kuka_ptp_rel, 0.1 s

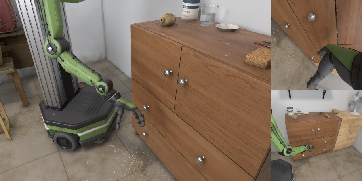R joints 1 14 61 -15 -42, 477 -345 107, 28 -61 -75, 84 52 -11, 96, tips 15 -12 123, 21 104 125, 4 107 125, -12 107 122. Torso joints 522. Camera 684 -1044 759, -21 82 -53, 97 25 0

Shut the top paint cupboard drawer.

END
